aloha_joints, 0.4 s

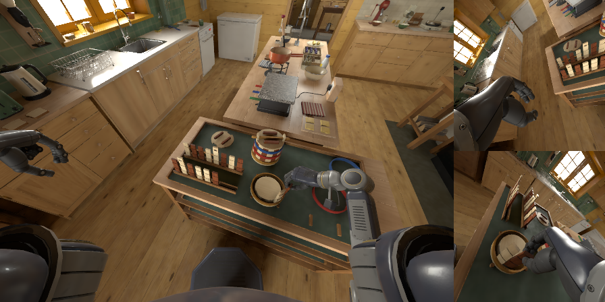R joints 101 28 -83 101 68 -82 -61, 395 -275 165, 8 11 -99, 62 77 13, 5, tips 16 37 124, 24 57 125, 7 57 125, -10 43 56, -22 42 51. L joints -85 -66 146 114 82 -112 2, 313 434 453, 0 0 -100, -100 0 0, 23, tips 15 -28 124, 24 -66 125, 6 -65 125, -10 -40 66, -21 -39 59. Torso joints 757. Base. Head 0 52. Camera 108 1 772, 62 0 -78, 0 -100 0
[-1.492, -1.160, 2.553, 1.988, 1.427, -1.960, 0.032, 0.24, 0.015, -0.028, 0.124, 0.024, -0.066, 0.125, 0.006, -0.065, 0.125, -0.010, -0.040, 0.066, -0.021, -0.039, 0.059, 1.761, 0.490, -1.445, 1.759, 1.188, -1.425, -1.073, 0.05, 0.016, 0.037, 0.124, 0.024, 0.057, 0.125, 0.007, 0.057, 0.125, -0.010, 0.043, 0.056, -0.022, 0.042, 0.051, 0.757, 0.000, 0.000, 0.000, 0.002, 0.900]

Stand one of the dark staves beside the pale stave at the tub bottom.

[-1.492, -1.160, 2.553, 1.988, 1.427, -1.960, 0.032, 0.24, 0.015, -0.028, 0.124, 0.023, -0.066, 0.126, 0.006, -0.065, 0.125, -0.010, -0.040, 0.066, -0.021, -0.039, 0.060, 1.772, 0.478, -1.471, 1.766, 1.137, -1.415, -1.051, 0.00, 0.017, 0.049, 0.120, 0.023, 0.051, 0.123, 0.006, 0.052, 0.123, -0.010, 0.043, 0.056, -0.021, 0.042, 0.051, 0.757, 0.000, 0.000, 0.000, 0.003, 0.900]
